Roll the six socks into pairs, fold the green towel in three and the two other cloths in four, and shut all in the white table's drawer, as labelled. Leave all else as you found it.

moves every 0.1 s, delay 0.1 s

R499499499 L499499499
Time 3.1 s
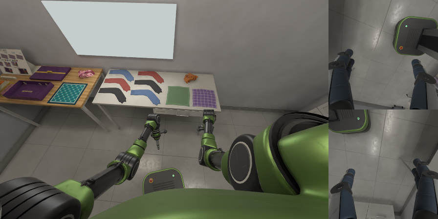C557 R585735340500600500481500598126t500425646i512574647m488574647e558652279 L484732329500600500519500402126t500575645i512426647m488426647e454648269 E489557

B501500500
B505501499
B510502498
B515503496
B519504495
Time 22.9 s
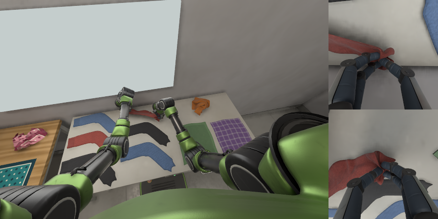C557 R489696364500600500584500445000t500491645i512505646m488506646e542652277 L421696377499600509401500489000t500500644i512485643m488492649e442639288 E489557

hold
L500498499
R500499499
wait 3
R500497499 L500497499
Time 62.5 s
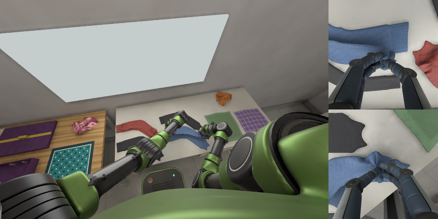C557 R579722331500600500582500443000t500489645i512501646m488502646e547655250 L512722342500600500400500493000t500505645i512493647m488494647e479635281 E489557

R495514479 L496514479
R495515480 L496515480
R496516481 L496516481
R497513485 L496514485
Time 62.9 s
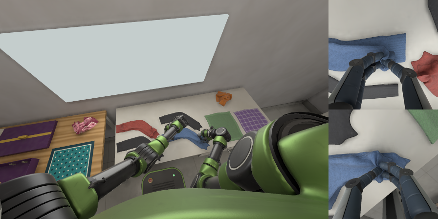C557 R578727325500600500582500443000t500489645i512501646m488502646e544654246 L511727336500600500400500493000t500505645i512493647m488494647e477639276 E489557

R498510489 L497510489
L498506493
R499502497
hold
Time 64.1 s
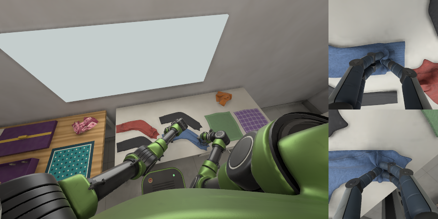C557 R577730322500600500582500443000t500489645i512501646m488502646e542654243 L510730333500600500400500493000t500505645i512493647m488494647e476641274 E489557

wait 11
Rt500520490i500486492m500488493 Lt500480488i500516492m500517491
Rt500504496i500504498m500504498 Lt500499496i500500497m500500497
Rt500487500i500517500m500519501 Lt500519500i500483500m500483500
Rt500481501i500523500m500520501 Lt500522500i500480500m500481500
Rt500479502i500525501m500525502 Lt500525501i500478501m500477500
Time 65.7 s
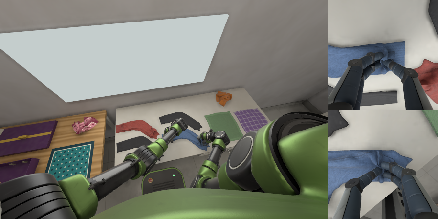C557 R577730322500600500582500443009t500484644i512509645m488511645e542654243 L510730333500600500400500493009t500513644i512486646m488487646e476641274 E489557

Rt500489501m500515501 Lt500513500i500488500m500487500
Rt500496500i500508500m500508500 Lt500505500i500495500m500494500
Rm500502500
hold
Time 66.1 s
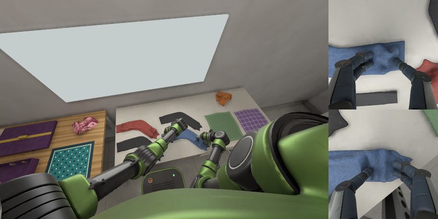C557 R577730322500600500582500443042t500469645i512529646m488529647e542654243 L510730333500600500400500493042t500530645i512471646m488471646e476641274 E489557

Lt500498500i500502500m500502500
Lt500494499i500505499m500505499
Lt500493499i500506499m500506499
Lt500495499
Lt500498500i500502500
Lt500500501
R500499498 L498499499t500501501i500500501m500500501
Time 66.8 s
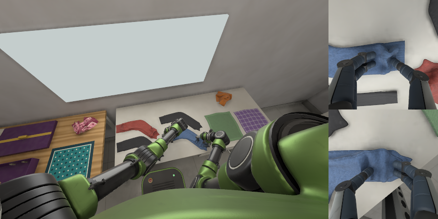C557 R577730322500600500582500443042t500469645i512529646m488529647e542654243 L510730333500600500400500493031t500524645i512476646m488477646e476641274 E489557

R503499496 L495499498
R506497494 L491497497
R507493493t500501500 L489493497
R507488493 L489489497
R505484495 L492484497t500505500i500495500m500495500
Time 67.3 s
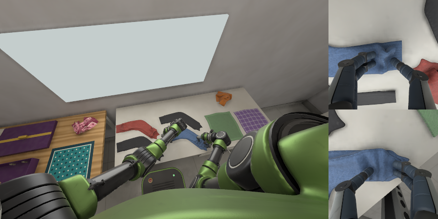C557 R578730320500600500582500443042t500469645i512529646m488529647e541654243 L508729332500600500400500493031t500525645i512476646m488476647e473642272 E489557

R504481496 L495482498
R502480498 L497480498m500495500
R500479498 L498480499
R499479499 L499480499
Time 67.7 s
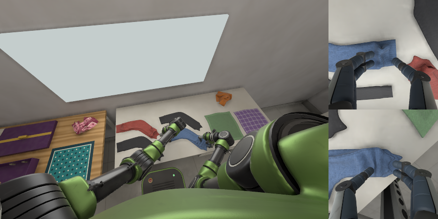C557 R580724319500600500582500443042t500470645i512529646m488529647e540654243 L506724332500600500400500493040t500529645i512472646m488472647e471645269 E489557

R499479499 L499479499
R500479499 L499479499
R500480499 L499480499
R499484499 L499485499
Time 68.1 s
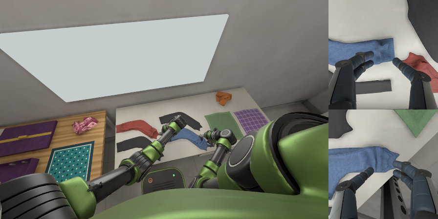C557 R580717319500600500582500443042t500470645i512529646m488529647e540654243 L506717332500600500400500493041t500530645i512471646m488471647e469646268 E489557

R499488499 L500491500
R499493499
hold
L499499499
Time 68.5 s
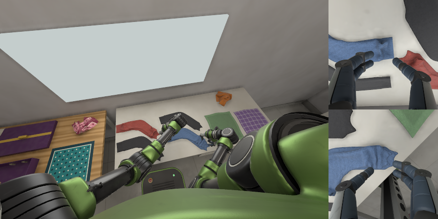C557 R580713319500600500582500443042t500470645i512529646m488529647e540653242 L506713332500600500400500493041t500530645i512471646m488471647e469646268 E489557

hold
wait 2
B497503500
B489512500
B478524500
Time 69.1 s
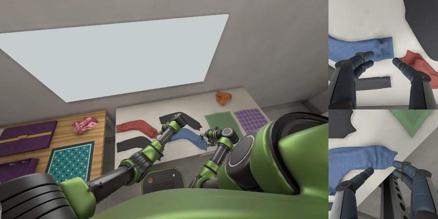C557 R580713319500600500582500443042t500470645i512529646m488529647e538653240 L506714332500600500400499493041t500530645i512471646m488471647e468646266 E489557

B468535500
B462542500
B460544500
B462541501
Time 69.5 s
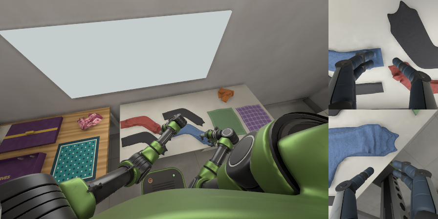C557 R579713318500600500582500443042t500470645i512529646m488529647e538653240 L505713331500600500400500493041t500530645i512471646m488471647e467646265 E489557

B469534501
B478524500
B490512500
hold
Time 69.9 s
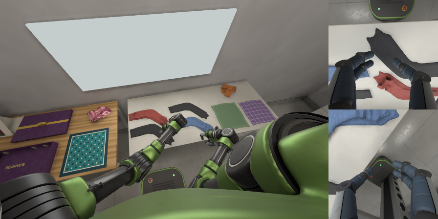C557 R581712320501600501582500443042t500470645i512529646m488529647e541654245 L507713334500600500400500493041t500530645i512471646m488471647e471646270 E489557

hold
hold
hold
hold
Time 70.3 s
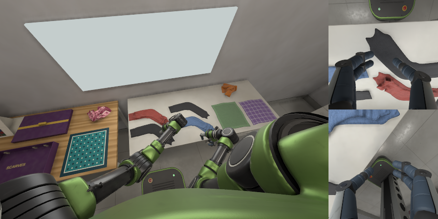C557 R580713319500600500582500443042t500470645i512529646m488529647e539653241 L506714332500600500400500493041t500530645i512471646m488471647e469646267 E489557

R486498500 L486499500503501500500
R474501507500499500500 L474501506506501500500
R458503513500498500500 L458503511508501500500
R447504515 L448503513509501500500
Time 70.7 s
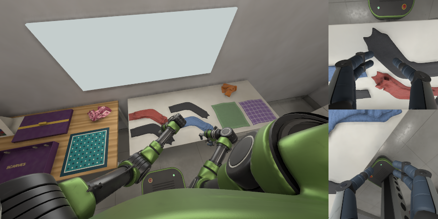C557 R576713321500600500582500443042t500470645i512529646m488529647e540653240 L501714334500600503400500494041t500530645i512471646m488471647e465648265 E489557

R439504514501498500500 L440504513509501500500
R436504512501498500500 L437504512508501500500
R435505510 L436505510506501501500
R436506507501498501500 L436505509
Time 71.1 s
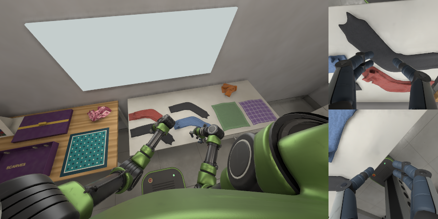C557 R557715326501600500584499445042t500470645i512529646m488529647e545652233 L482715338500599513400501495041t500530645i512471646m488471647e455652257 E489557

R436507506501498501500 L437506508502499501500
R436507504 L437507507500498500500
R435507503500498501500 L437508506497497500500
R435508501 L436508505495495500500
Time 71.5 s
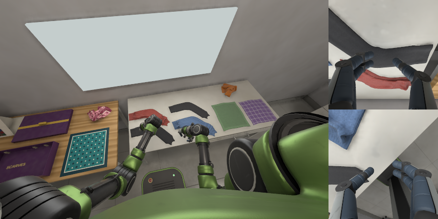C557 R538717328501600500585499447042t500470645i512529646m488529647e551652233 L464717341500599514400501494041t500530645i512471646m488471647e450653255 E489557

R435508500500498501500 L437509504493494500500
R437509498 L439509503491493500500
R447507497 L450507502492493500500
R461506496 L462505500493494500500
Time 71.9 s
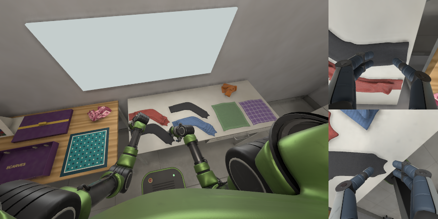C557 R517720328501600500586499449042t500470645i512529646m488529647e558653238 L443720343500600507401501488041t500530645i512471646m488471647e447653257 E489557

R477503498 L478503499
R490501498
hold
L500499499500500500500
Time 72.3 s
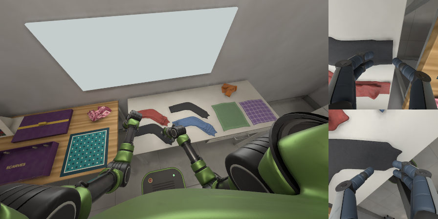C557 R507722327501600500586499449042t500470645i512529646m488529647e559654241 L434722343500600500401501483041t500530645i512471646m488471647e445652260 E489557

hold
hold
hold
hold
R501500500 L501499500
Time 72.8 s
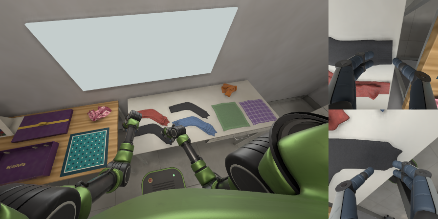C557 R507721328500600500586500449042t500470645i512529646m488529647e559654241 L433722343500600500401501483041t500530645i512471646m488471647e445652261 E489557

hold
hold
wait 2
R500503501501501500500 L502503501
R500507502501502501500 L504507502500499500500
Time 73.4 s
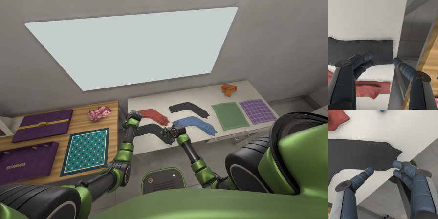C557 R507722328500600500586500449042t500470645i512529646m488529647e559654242 L434722343500600500401500483041t500530645i512471646m488471647e445652261 E489557

R500512504500504501500 L506512503
R501516504500504501500 L506516503500498501500
R501519503 L505519503
R500520501500502500500 L503520501
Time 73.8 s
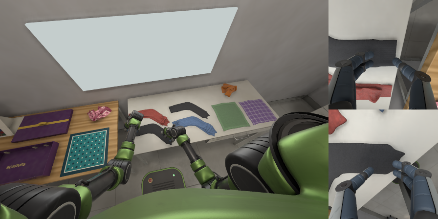C557 R507726329500600500584500445042t500470645i512529646m488529647e558654243 L435726344500600500402500482041t500530645i512471646m488471647e445651263 E489557

R500517500 L502516500
R500512499 L501512499
R500507499
hold
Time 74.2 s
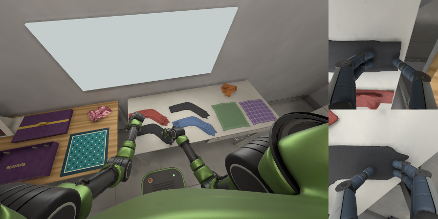C557 R507731330500600500583500444042t500470645i512529646m488529647e558654244 L436732345500600500402500481041t500530645i512471646m488471647e446650266 E489557

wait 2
Ri500501501
Rt500504500i500496500m500495500 Lt500496500i500504500m500505500
hold
Rt500504500i500495500 Lt500496500i500504500
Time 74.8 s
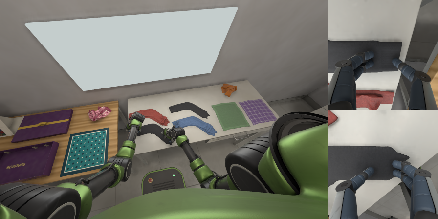C557 R507732330500600500583500444037t500472645i512527646m488527646e557654244 L436732345500600500402500481037t500527645i512473646m488474646e446650266 E489557

Rt500504500i500496500m500495500 Lt500496500i500504500m500505500
Rt500504500i500496500m500495500 Lt500496500i500504500m500505500
Rt500504500i500496500 L499501499t500496500i500504500
Rt500504500i500496500m500495500 Lt500496500i500504500m500505500
